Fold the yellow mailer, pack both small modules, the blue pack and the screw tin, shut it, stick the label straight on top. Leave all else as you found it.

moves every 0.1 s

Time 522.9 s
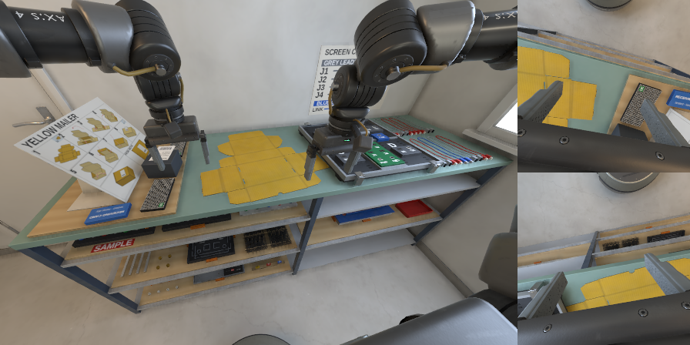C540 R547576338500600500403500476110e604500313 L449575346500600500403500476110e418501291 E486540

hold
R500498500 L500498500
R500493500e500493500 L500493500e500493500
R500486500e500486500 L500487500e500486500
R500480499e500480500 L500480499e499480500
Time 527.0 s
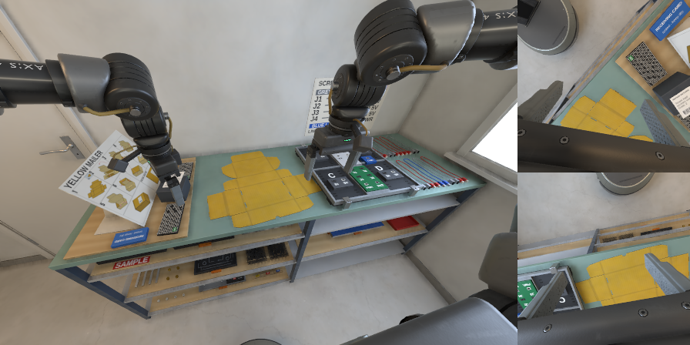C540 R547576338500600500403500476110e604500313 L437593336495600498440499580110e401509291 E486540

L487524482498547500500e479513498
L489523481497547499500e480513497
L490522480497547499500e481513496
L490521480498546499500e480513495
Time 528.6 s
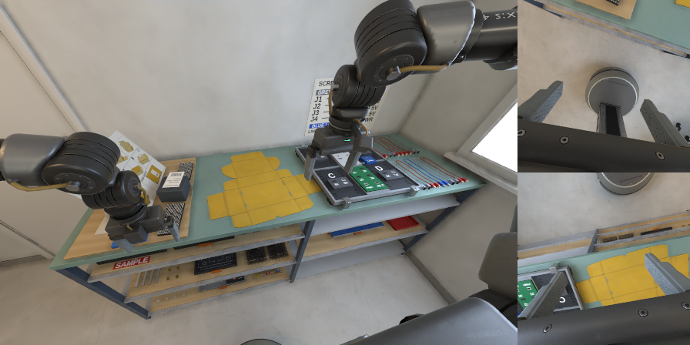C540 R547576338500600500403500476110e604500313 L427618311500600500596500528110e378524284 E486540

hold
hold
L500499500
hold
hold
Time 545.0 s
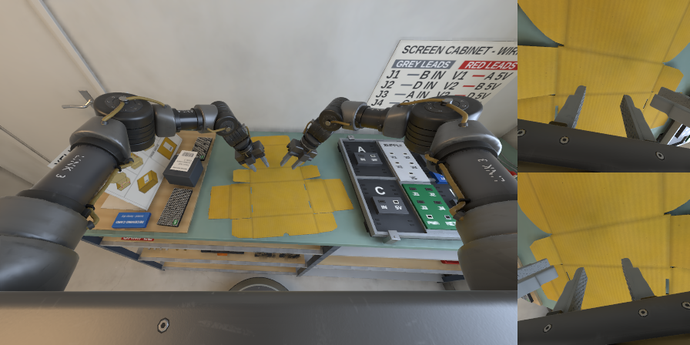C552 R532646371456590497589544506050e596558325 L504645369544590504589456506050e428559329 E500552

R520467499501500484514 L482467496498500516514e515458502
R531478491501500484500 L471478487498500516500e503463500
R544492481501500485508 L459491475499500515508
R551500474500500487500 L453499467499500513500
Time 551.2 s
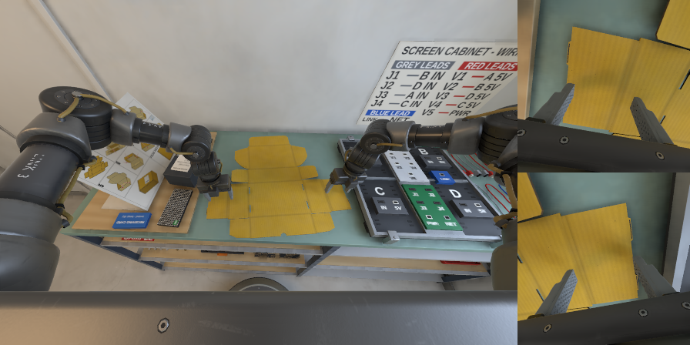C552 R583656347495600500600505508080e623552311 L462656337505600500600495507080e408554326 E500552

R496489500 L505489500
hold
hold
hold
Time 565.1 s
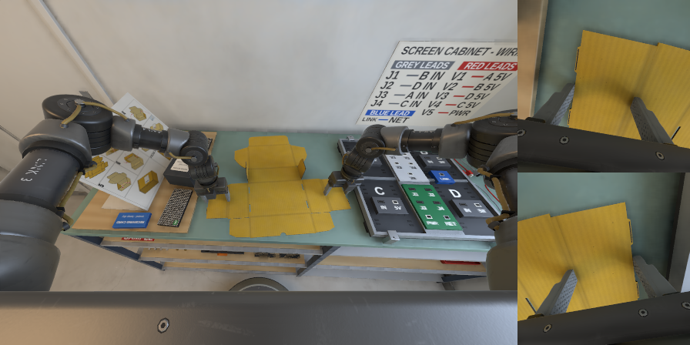C552 R584662347496600500600504508080e621557313 L458662338504600500600496508080e406558325 E500552

R495500500 L505500500
R495497500 L505496500
R494492500 L505492500
R493487500 L507487500
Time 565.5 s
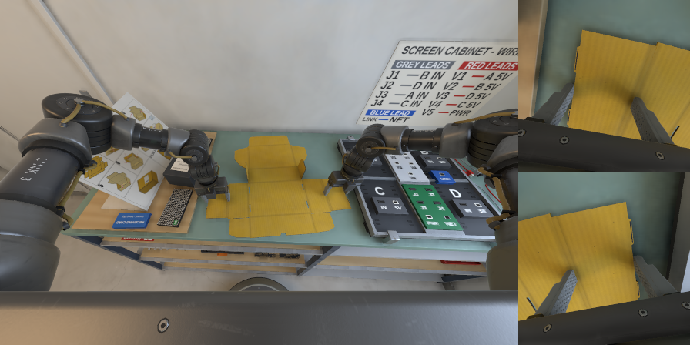C552 R583661347497600499600503508081e621556312 L458661338503600500600497508081e406557325 E500552

R492483499500500502500 L508484500
R490482499 L510481501
R489482499 L512481501
R490488500 L511488501
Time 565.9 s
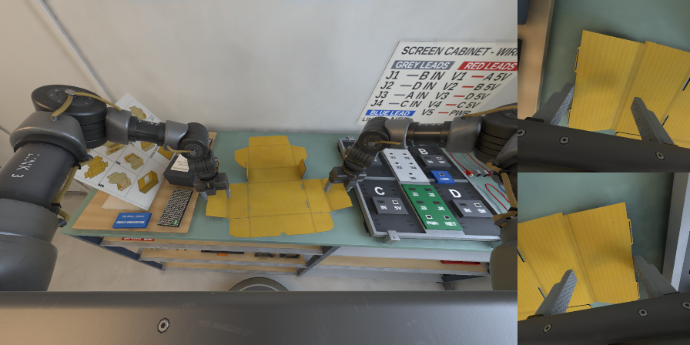C552 R582656347497600499600503507081e622552312 L459655338503600500600497508081e407553325 E500552

hold
hold
hold
R490494500 L511494501
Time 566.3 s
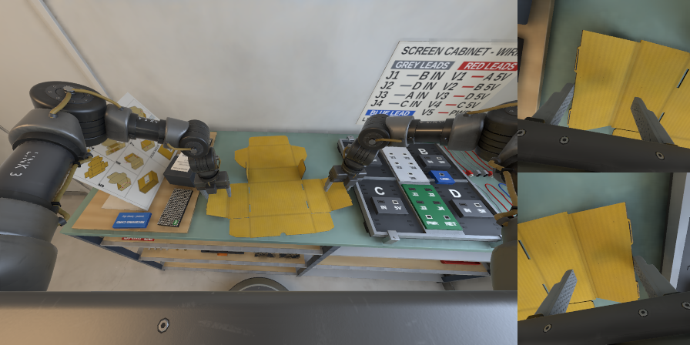C552 R582653347497600499600503507081e622552312 L460653338503600500600497508081e408552326 E500552

R486488500 L515488501
R482485499 L519484501
R480487499 L521486501
R478490499 L523490502
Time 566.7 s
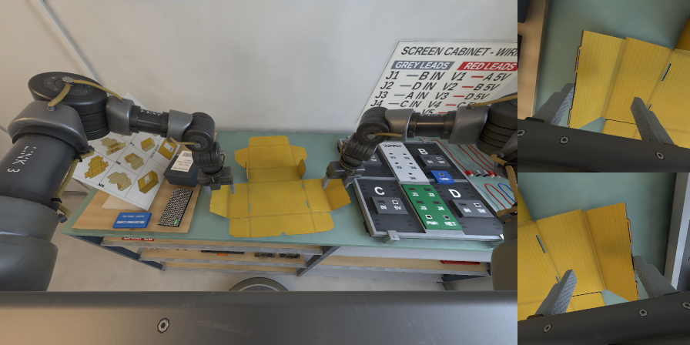C552 R577647347497600500600503507081e620548314 L465647339502600500600498508081e411548327 E500552

R477493499e490494506 L524493502
R476496499 L525495502
R476499499 L525498502
R476502499 L524502502
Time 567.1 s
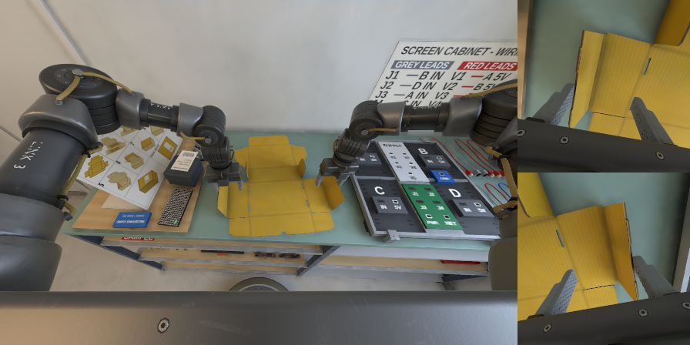C552 R570643347498600500600502507080e616545317 L472643340502600501600498508080e417545329 E500552

R478505499 L523505502e513501503
R485506499 L516506501e508502501
R493508500 Le501506500
hold
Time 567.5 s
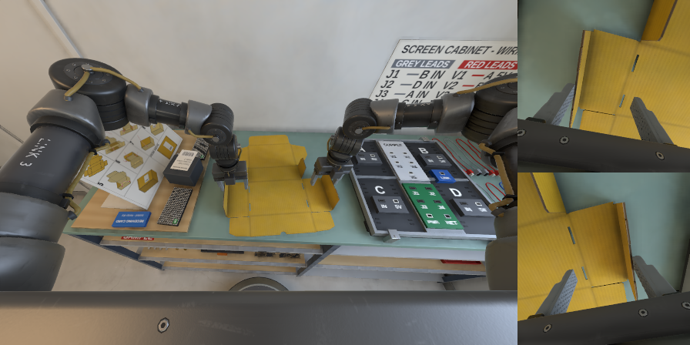C552 R564642346497600500600503507080e612544319 L477641340503600501600497507080e423544329 E500552

hold
hold
R508508501 L493508500
R517508502 L484508499
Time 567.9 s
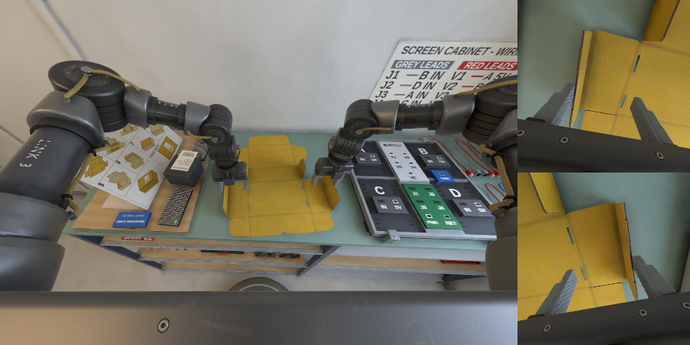C552 R566642346497600500600503507080e613544319 L475642340503600501600497507080e422544329 E500552

R526507503 L474507498
R525505499 L475505495
R511504481 L491504479
R494504459 L512504461
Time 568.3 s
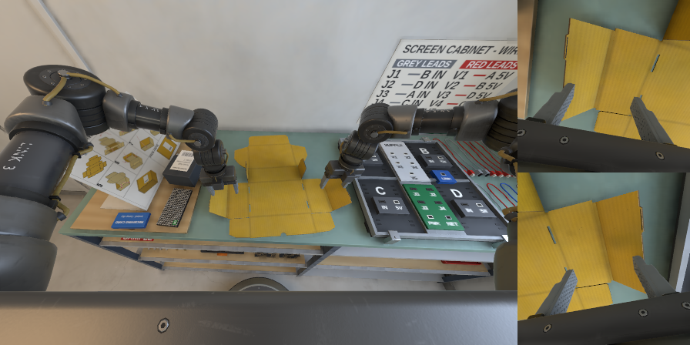C552 R573644343495600499600505508079e621545312 L468643335505600500600495507080e412545326 E500552

R483505446e508504495 L525505449e522506505
R482507444e502504499 L528507447
R483515452 L524515455
R485524463 L519524465
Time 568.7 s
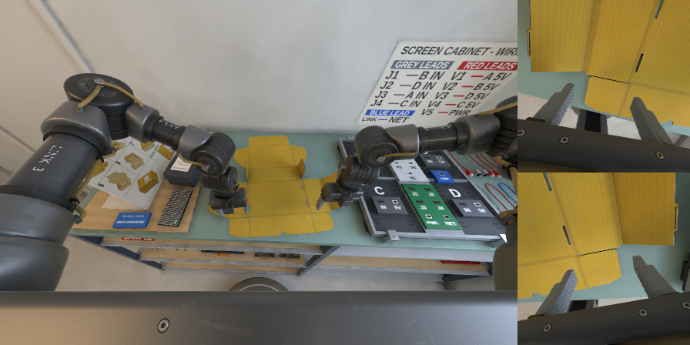C552 R566649321495600500600505508079e621549313 L479648315505600501600495507080e422550329 E500552

R491530478 L511530480
R496529491 L505529492
R499519498 L501519499
L500508500
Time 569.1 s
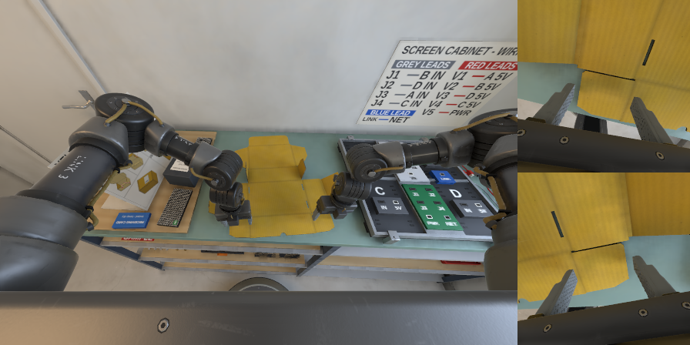C552 R564658317495600499600505508079e620557313 L481658311505600500600495508080e427559329 E500552

L499501500
R500500500
hold
R500503500 L501502500
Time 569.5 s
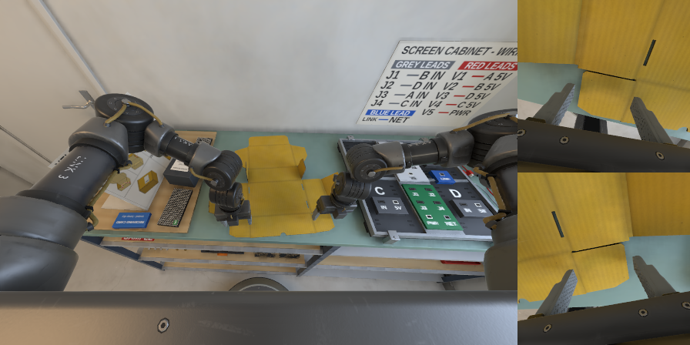C552 R564658317495600499600505508079e620557313 L481658311505600500600495508080e427560329 E500552

R500507500 L502507500
R500510500 L502510499
R500510500 L501510499
R499507500 L500507500
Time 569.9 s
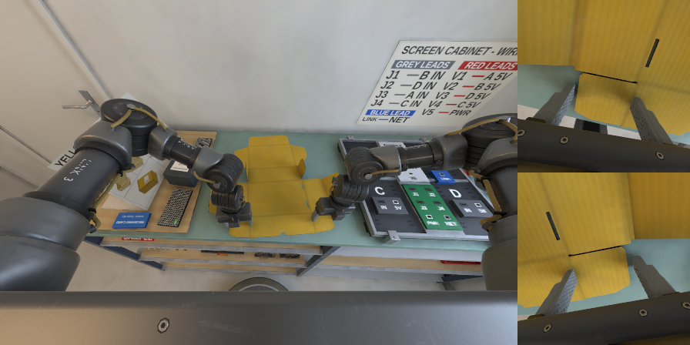C552 R564662317495600499600505508079e620560313 L482661311505600500600495507080e428562329 E500552

R499505500 L501504500
R498503500 L502502500
R496502500 L504502500
R494502499 L506501500
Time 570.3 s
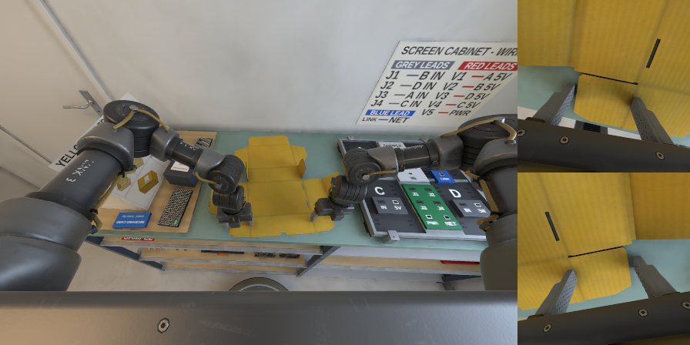C552 R564662318496600500600504508080e619561314 L482662311504600500600496507080e429563329 E500552

R493502499 L508501500
R493501499 L506501501
hold
R495499500 L502498501
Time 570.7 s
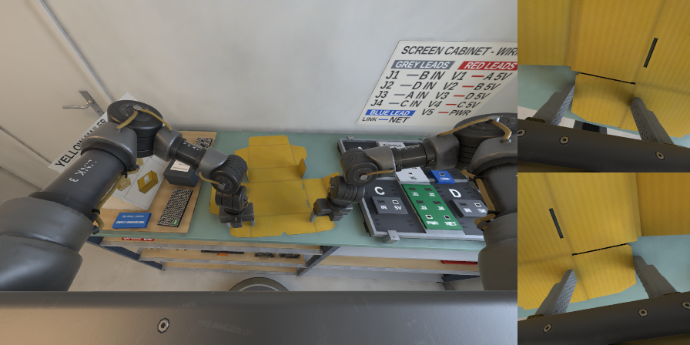C552 R563662317497600500600503508081e617561315 L483662311504600500600496508080e430563329 E500552

R495495500 L502495500
R495490500 L504490500
R494486500 L505486500
R492483499 L507483500
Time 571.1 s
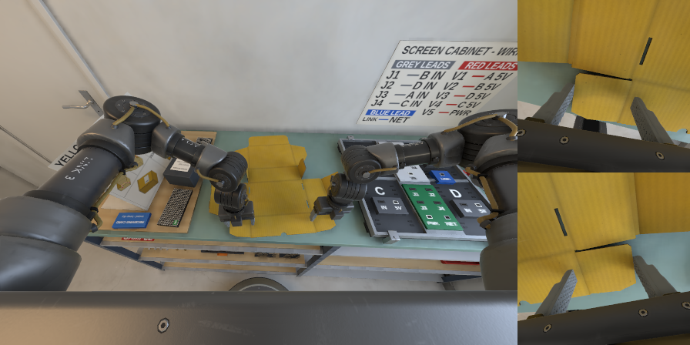C552 R562658317496600499600504507081e617559315 L484658311504600500600496508081e430561329 E500552

R490482499 L509482500
R491486500 L510485500
R493492500500500502500
hold
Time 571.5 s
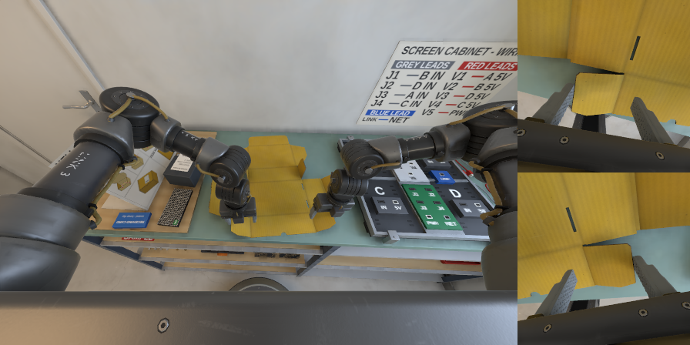C552 R561654317497600500600503507081e616555316 L485653312504600500600496508081e432556330 E500552

hold
R496501500
R495500500 L505500501
R492495500e498495502 L508494501
R488489499e494489505 L512489501
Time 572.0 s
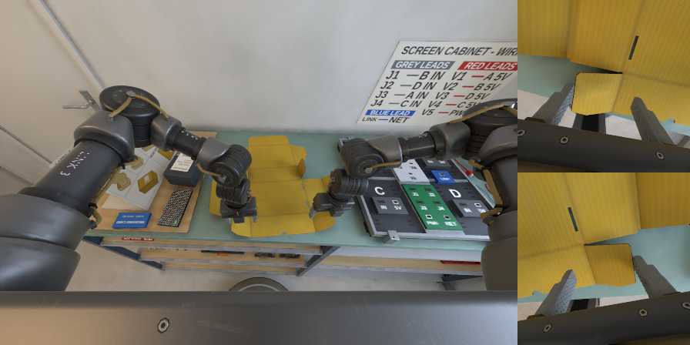C552 R560653317497600500600503507081e616554316 L486653312503600500600497508081e433556330 E500552

R484486499e491489506 L516486501e510486501
R482487499500500504489 L517487501501501496489e508489500
R483489499499500511500 L517489501501501489500
R484492499499500519479 L516492501501500481479
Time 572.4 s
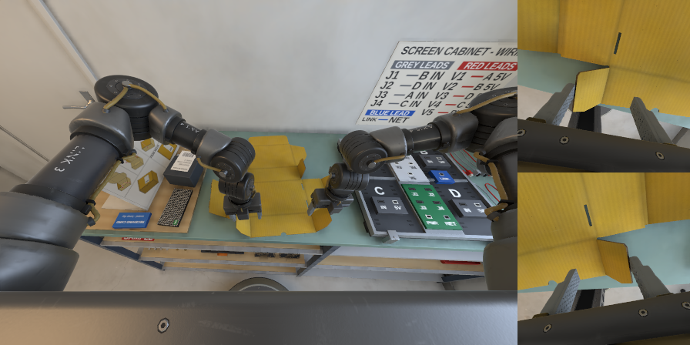C552 R556646317491600500599509507065e614550318 L490646312509600501599491507072e434551330 E500552

R478497498498500522500 L520497502501500478500
R472504498498499522489 L528504502501500478485
R473508500498500519500 L530509504500500481500
R476505501499500518500 L527506504501500483500
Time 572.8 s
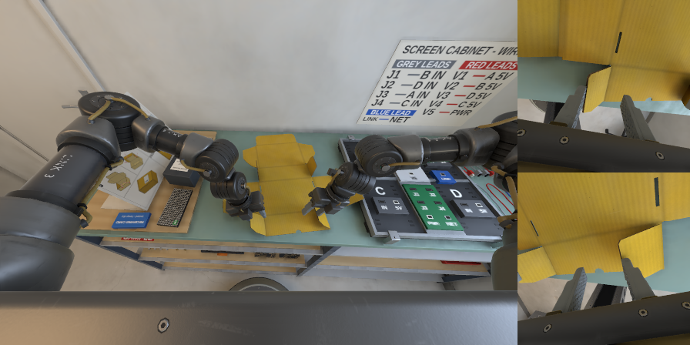C552 R546646316466594497594534507050e625555309 L500646312534594502594466507050e422558328 E500552

R476507497499500514500 L525508501501500486500
R476510496499500511500 L523511499501500489500
R478514497499500509500 L519515501501500491500
R483518499500500508500 L516519502501500492500
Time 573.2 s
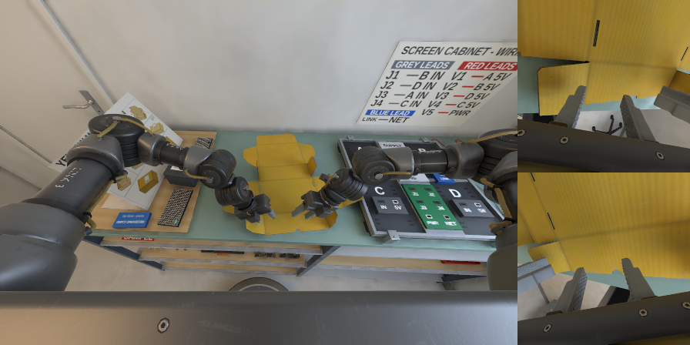C552 R537651315453588496588547507050e626564308 L509651313547588503588453506050e419569327 E500552

R489520500500501505500e497517499 L511519502e498522495
R493518499 L508518500e502516497
R496511499 L504511499500500499500e503509498
R498505499
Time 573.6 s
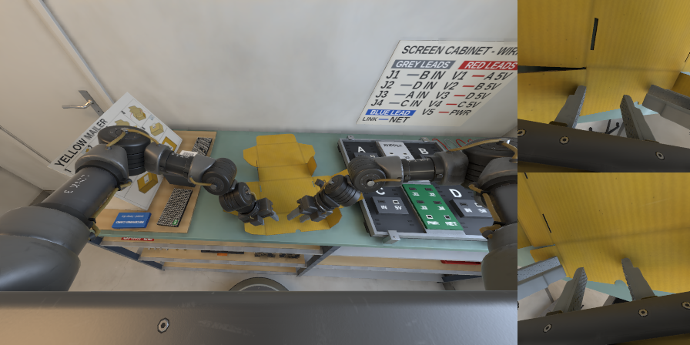C552 R535657315450587496586550506050e625569308 L511656313550587504586450506050e419576325 E500552

hold
hold
hold
hold
hold
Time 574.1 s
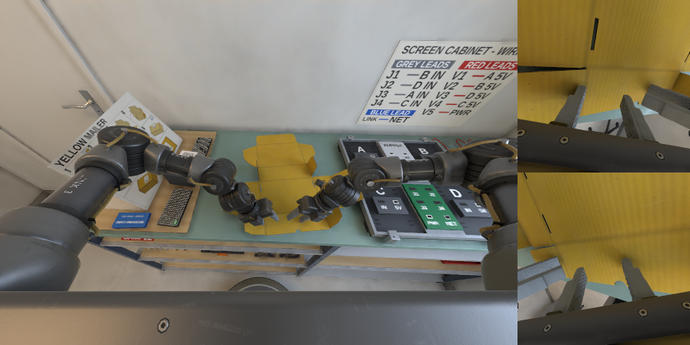C552 R535657315450587496586550506050e624570308 L511657313550587503586450506049e419576325 E500552

R502488500 L498490500
R504476500500499499500 L496478500500500501500
R507467501501499495500 L494467500500500505500
R509465500501500490505 L491465498499500510505
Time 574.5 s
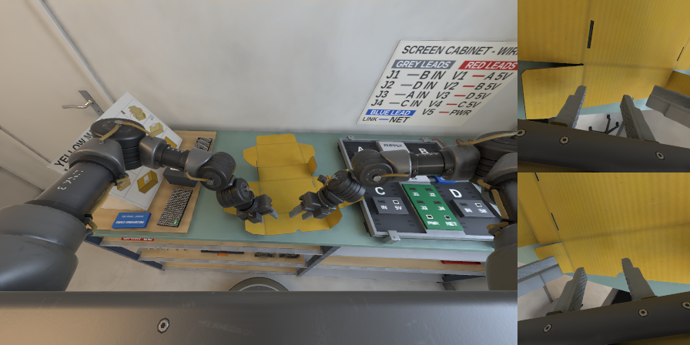C552 R536649315452588496588548507050e626564308 L510649313548588503588452506050e419570326 E500552

R513464501501500486500 L487464498499500514500
R515467502500502484511 L484467499498498516511e528445508
R509478508498512487500 L485478500497488513500
R499490513496524491507e477479515 L489491500495478509506
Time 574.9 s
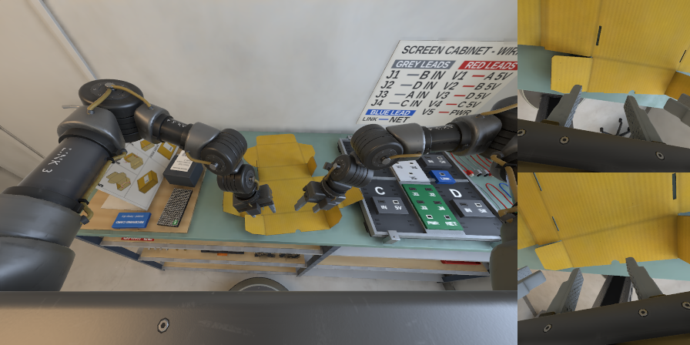C552 R541637317469595499595531501061e620549314 L505637313531595503594469512061e428551330 E500552

R493498516495531493500 L491499499495472506500
R492499518495532494506 L491500499495470505506
R492499518495532494500 L491500498495470505500
R493499517495533494507 L492500499495470504506
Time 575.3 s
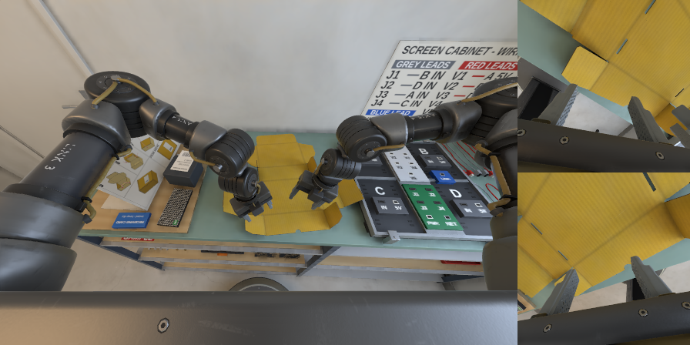C552 R538636323478597504589522459074e610546319 L501637312522597507584477550073e433549330 E500552

R493498516496533494500 L493500498495470505500
R493498516496533494506 L492500498495470505506
R493499516496532495500 L492500498495470505500e510495500
R492500516495533495507e473494510 L492501498495470504506e508494499
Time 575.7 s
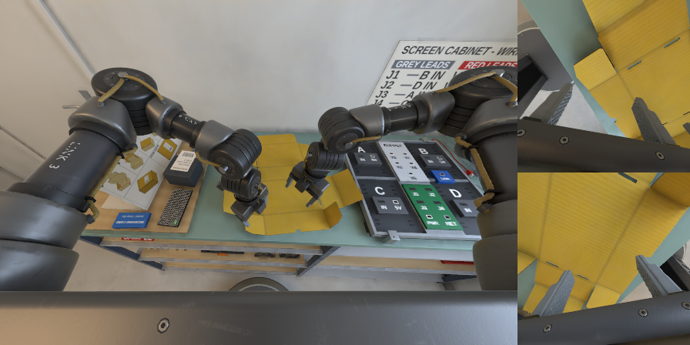C552 R535636330488599505563512423087e600544324 L498637312513599507557486581085e438547330 E500552

R492502516495533494500 L492502498495470505500e512488499
R491505517495533494506 L492502498495470505506e511485499
R488516517496531495500 L492504498495470504500e507493499
R486526518496528495500 L492507497495471504503
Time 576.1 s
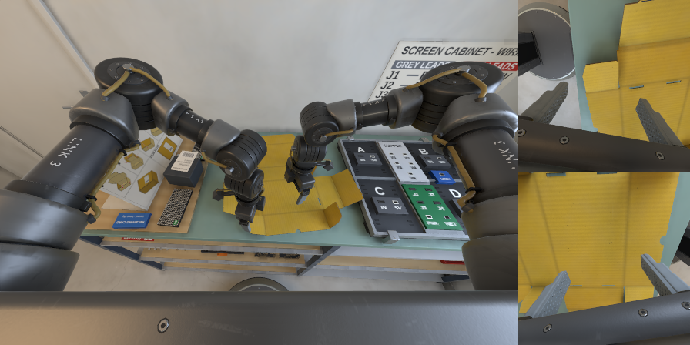C552 R532637335496600503529504404100e589544327 L495638311505600505525494597097e441543329 E500552

R484538515497518497500 L493515499496475504500
R484545512499508499500 L495523500497482503500
R488542508 L497527501498490502500
R491534505501500500500 L499525501
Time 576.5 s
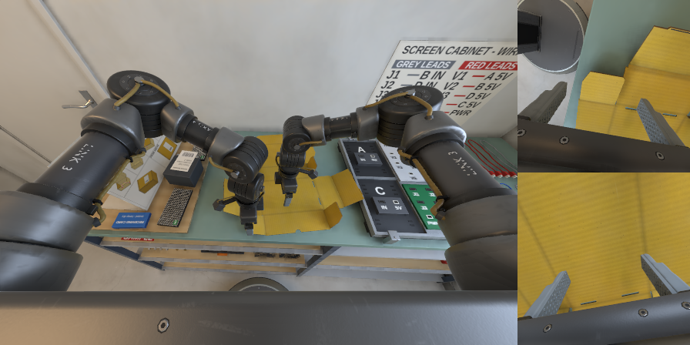C552 R526654341500600499507499400100e578557329 L493646311500600500493500600100e442550329 E500552

R493524503 L500521501
R495517502 L500516500
R497509501 L500509500
hold
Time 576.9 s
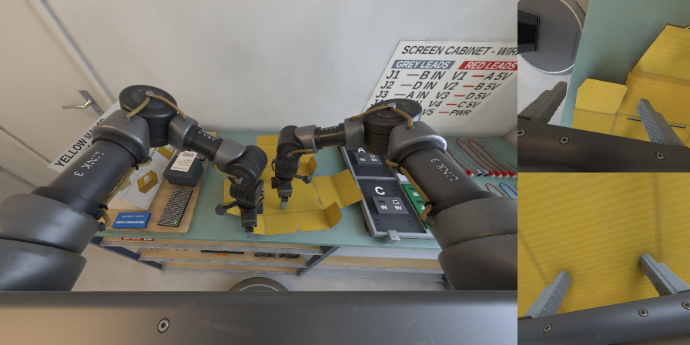C552 R524662342500600500507500400100e575562329 L493652311499600500493500600100e443556329 E500552

hold
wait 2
R500501500
R500503500
R500506500
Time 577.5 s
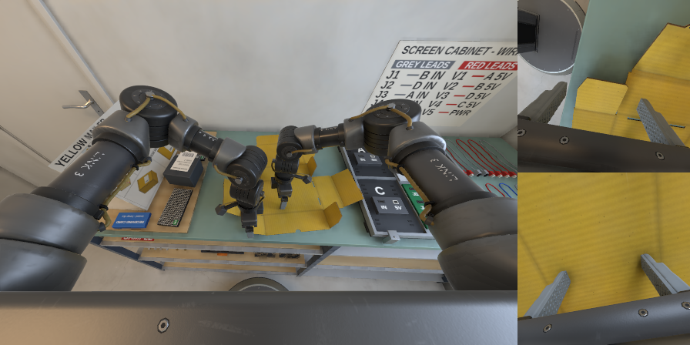C552 R523662343500600500507500400100e575562330 L493652311500600500493500600100e442556330 E500552

hold
hold
hold
R500507500 L500494500500500500460
R500509500 L500489499500500499460
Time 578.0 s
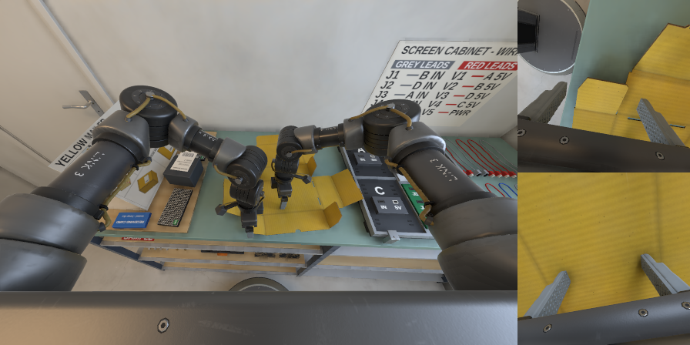C552 R523662343500600500507500400100e574562330 L493652311500600500493500600094e442555330 E500552

R500510500 L497487498500499496460
R500511500 L493490498500499492460
R500512500 L484497498501499484460e442505499
L478504498501499477460
